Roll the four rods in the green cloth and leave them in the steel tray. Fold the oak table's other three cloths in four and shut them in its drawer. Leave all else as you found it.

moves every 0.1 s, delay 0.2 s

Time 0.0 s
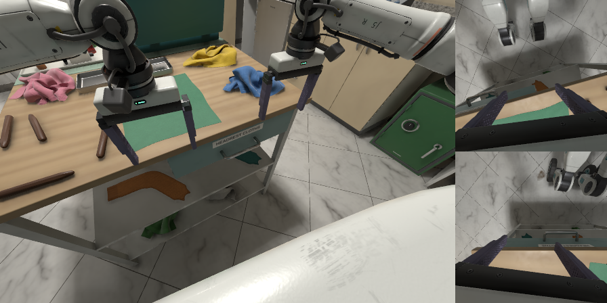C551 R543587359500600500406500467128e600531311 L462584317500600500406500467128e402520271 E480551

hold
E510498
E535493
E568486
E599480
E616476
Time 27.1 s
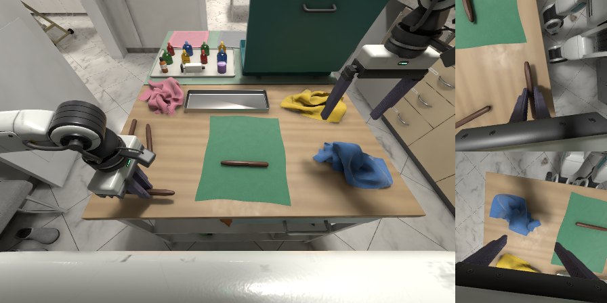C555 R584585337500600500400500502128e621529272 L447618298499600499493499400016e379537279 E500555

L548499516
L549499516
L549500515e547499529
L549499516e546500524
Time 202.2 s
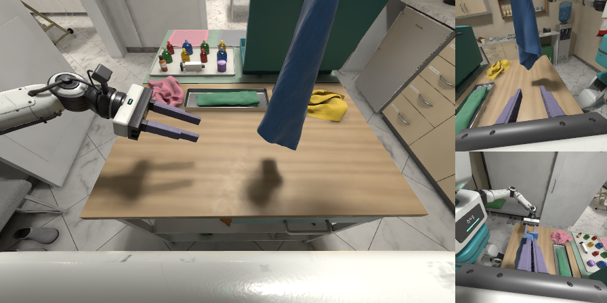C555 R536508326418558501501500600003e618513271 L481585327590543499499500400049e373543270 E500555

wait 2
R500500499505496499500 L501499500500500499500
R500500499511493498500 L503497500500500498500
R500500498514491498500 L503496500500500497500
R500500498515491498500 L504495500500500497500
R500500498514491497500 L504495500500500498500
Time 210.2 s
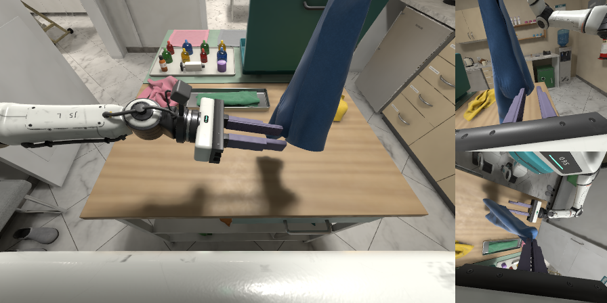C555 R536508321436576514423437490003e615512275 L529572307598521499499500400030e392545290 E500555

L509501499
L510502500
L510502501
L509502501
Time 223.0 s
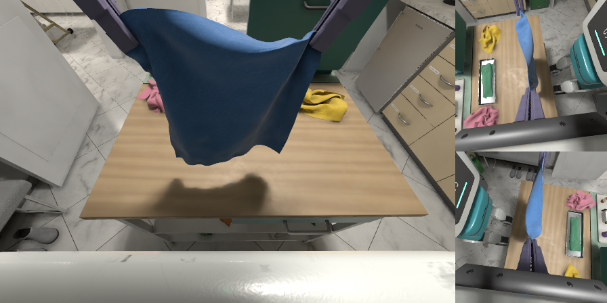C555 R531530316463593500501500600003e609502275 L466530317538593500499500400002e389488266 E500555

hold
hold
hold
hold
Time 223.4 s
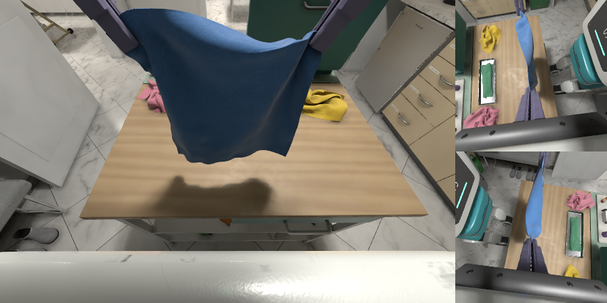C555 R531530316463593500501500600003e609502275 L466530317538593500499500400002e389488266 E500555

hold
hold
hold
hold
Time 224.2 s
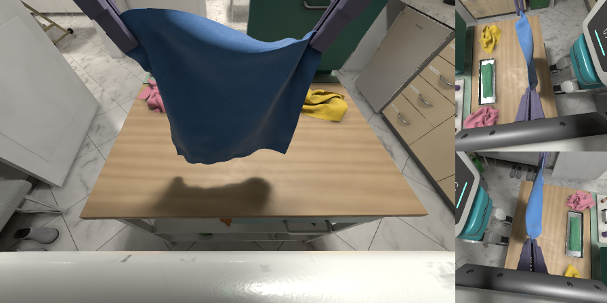C555 R531530316463593500500500600003e609502275 L466530317538593500499500400002e389488266 E500555

hold
hold
hold
hold
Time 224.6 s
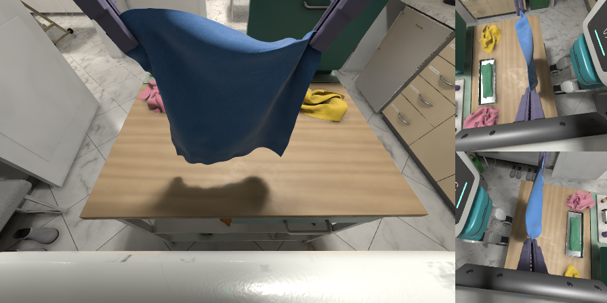C555 R531530316463593500500500600003e609502275 L466530317538593500499500400002e389488266 E500555

hold
hold
hold
hold
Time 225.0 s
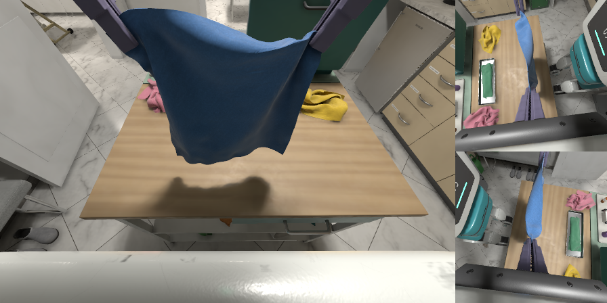C555 R531530316463593500500500600003e609502275 L466530317538593500499500400002e389488266 E500555

hold
hold
hold
hold
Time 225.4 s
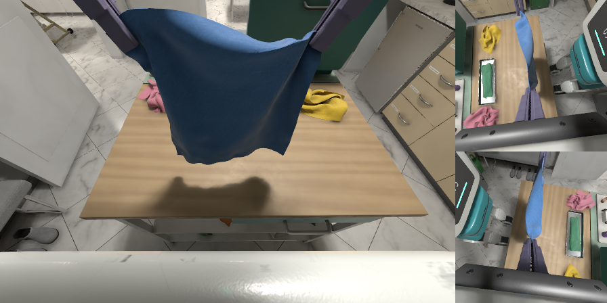C555 R531530316463593500500500600003e609502275 L466530317538593500499500400002e389488266 E500555

hold
R500500501 L500500501
R500502509503501500500 L499502509503500500500
R500505519506500500500 L499504519506500500500
R500507526508500500500 L499504527508500500500e504499504
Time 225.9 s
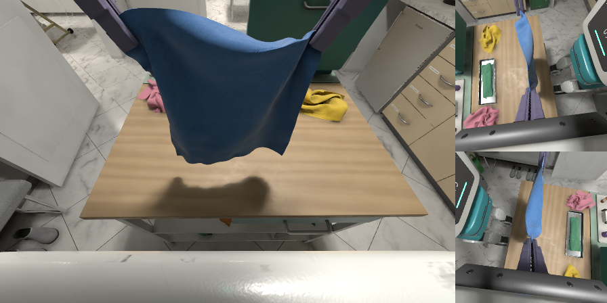C555 R531531318463593502501498600003e609502275 L466531318538593501499502400002e389488266 E500555

R500508531509500500500 L499505532510500500500
R501509535510500501500 L499505535511500500500
R501510537511500500500 L499506537511500500500
R501510537512500500500 L499506537512500500500
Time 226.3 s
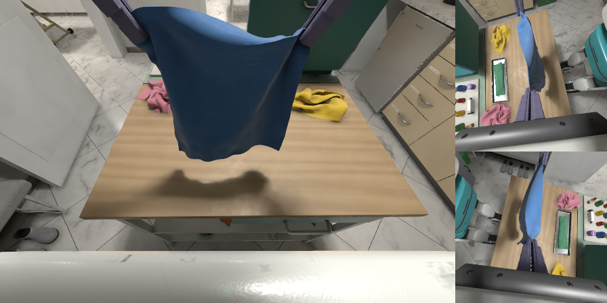C555 R531534331463592514501485599003e609505278 L466533332538591514499515401002e391489268 E500555

R500510534512500500500e501505502 L499507535512500500500
R501511530510501500500e502505501 L498507531510499500500
R501512526508501500500e502507502 L499507526509499500500
R501512520506500500500e502507502 L500508519507500500500
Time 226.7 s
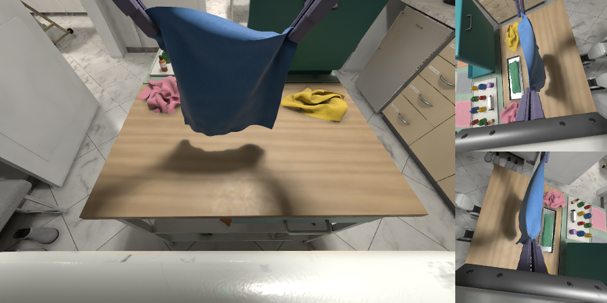C555 R532539346463588529501469595003e608507279 L465536347538588528499531405002e392491272 E500555

R500512512504500500500 L499509512504500500500
R500513504 L499511504
R500515498501500501500 L500513498
R500516494 L500515494
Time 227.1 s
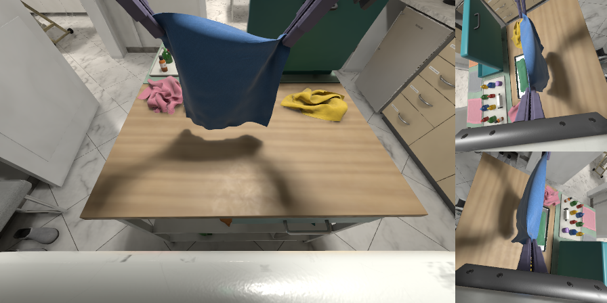C555 R532545352463586535501463593003e609510280 L465540353538586534499537407002e391493273 E500555

R501516491 L500517491e494502494
R500517489 L500518489
R500518488 L500518487
R500518487 L500518487
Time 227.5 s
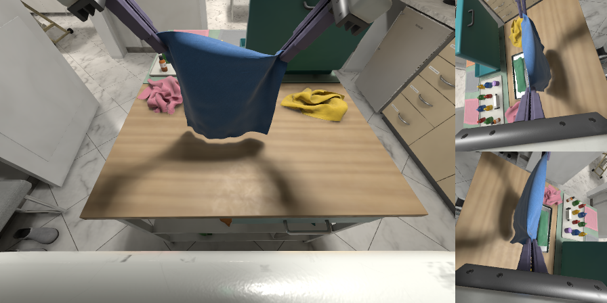C555 R532552348463586535501462593003e613514278 L465548349538586534499537407002e388494271 E500555

R500517486 L500517486
R500516485 L500515485
R500514484499500500500 L500515484
R501514482498500499500e507500492 L500514482499500500500
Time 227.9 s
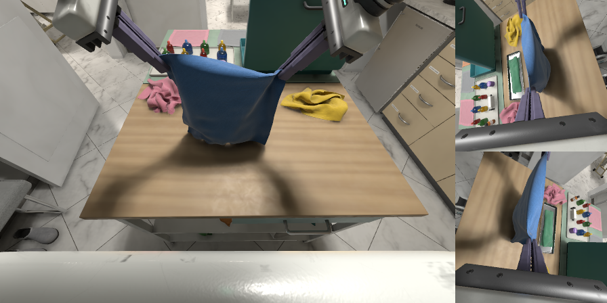C555 R532560342462586535501462593003e617517275 L465555343538586534499537407002e384496269 E500555

R501514479497500500500 L500514479498500500500
R500513477497500500500 L500513477497500500500
R500513476497500500500 L500513477496500500500
R500513476497500500500 L500513476496501500500
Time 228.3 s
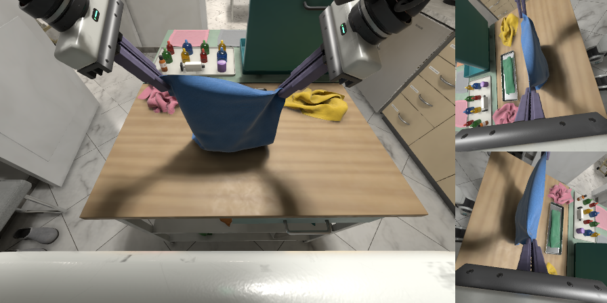C555 R532566333463587532501465594003e620518271 L465561334538587532500535406002e381498265 E500555

R500513475497500500500 L500513475497501500500e491509494
R500512475496500500500 L500513475497500500500e492509494
R500512475496499500500 L500512475496500500500
R501513476496499500500 L500512476496500500500
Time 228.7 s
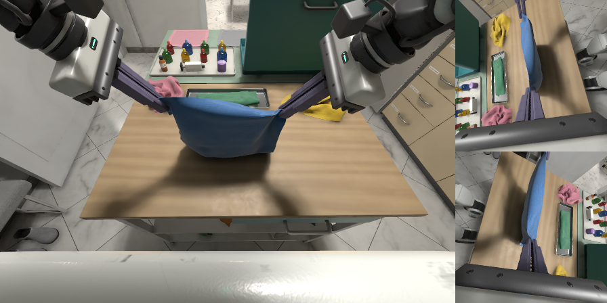C555 R532572322463588529501470595003e623521268 L465567323538588528499530405002e377501263 E500555

R500512477496500500500 L500512476496500500500
R500512477496500499500 L500512477496500500500
R500512477496500499500 L500512477497500501500
R501512477496500500500 L501512477497500500500e494512498
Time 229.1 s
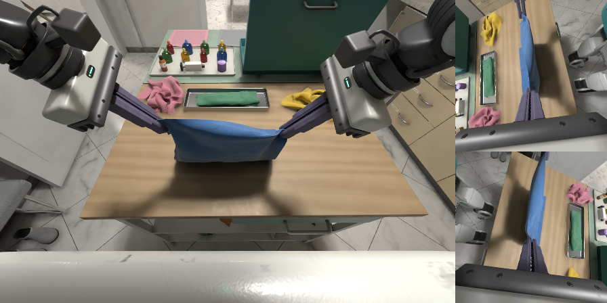C555 R532577312463590523501475597003e625523265 L465573312538590523499525403002e374504260 E500555

R501512476496500500500 L501511476496500500500
R500511477496500500500 L500512476495500500500
R500511478496500500500 L500511477496500500500
R500510479496500500500e504500494 L500510479496500500500
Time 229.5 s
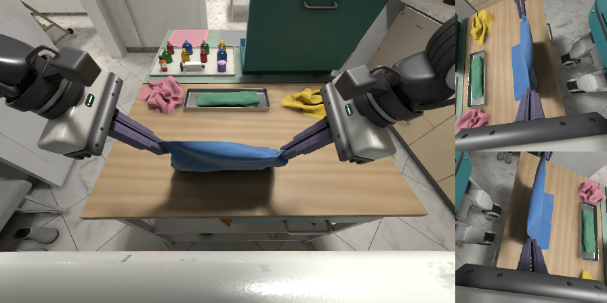C555 R532582301463591518501481598003e627525262 L465578302538591518499520402002e372508258 E500555

R500509480497500500500 L500510481496501500500
R500507485497500500500 L500508484497501500500
R500506489497499500500 L500506488498500500500
R500504494
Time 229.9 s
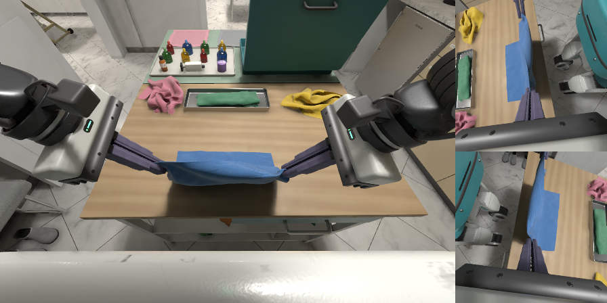C555 R532586293463592514501485599003e628525260 L465582294538592513499515401002e370511257 E500555

L500501498499500500500
R500500500
hold
hold
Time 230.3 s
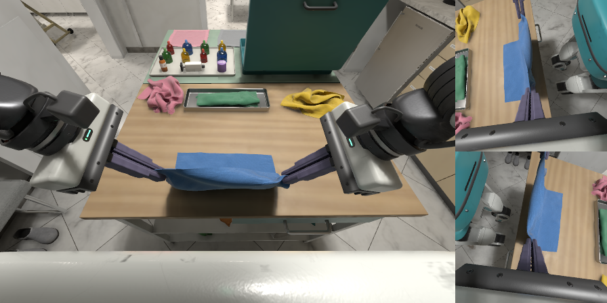C555 R532587291463592513500487599003e628526259 L465583292538592512499514401002e370511257 E500555

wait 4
R500505502498501499500 L499505504498500501500
R500510503496501498500 L499509508496499502500
R501513506494500497500 L499512512494499503500
R501515508494500497500 L498514513494500503500
